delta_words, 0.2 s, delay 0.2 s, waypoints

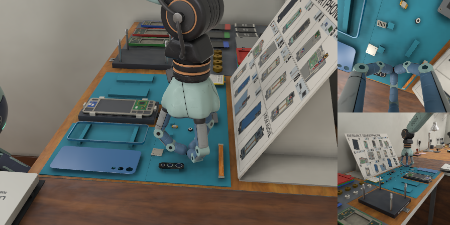R 35 386 563, 0 100 -1, 98 0 -18, 6, tips 0 -11 132, 9 5 132, -10 6 132. Base. Camera 399, 0 47 88, 100 0 0

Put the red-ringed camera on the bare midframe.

R left 2 up 2 away 4 close 4t500501499i498499498m502499498 B499500500
